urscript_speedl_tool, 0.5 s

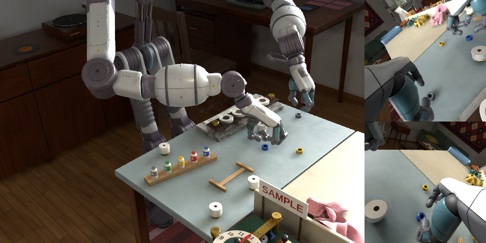R 241 866 1296, 0 100 0, 89 0 -45, 19, tips 24 31 133, 26 86 135, 8 54 93. L 409 854 1513, -1 100 0, -39 0 92, 19, tips 24 -30 133, 25 -86 135, 8 -55 93. Base. Camera 1673, -3 51 86, 100 6 0

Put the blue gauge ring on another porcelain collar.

speedl(in_tool([-0.001, -0.001, 0.032, 0.00, 0.00, 0.00]), a=5) # right
rq_move(216) # right
set_thumb([0.000, 0.000, 0.000]) # right
set_index([0.000, 0.000, 0.000]) # right
set_middle([0.000, 0.000, 0.000]) # right
speedl(in_tool([0.000, 0.000, 0.000, 0.00, 0.00, 0.00]), a=5) # left
rq_move(213) # left
set_thumb([0.000, 0.000, 0.000]) # left
set_index([0.000, 0.000, 0.000]) # left
set_middle([0.000, 0.000, 0.000]) # left
set_base([0.000, 0.000, 0.000])
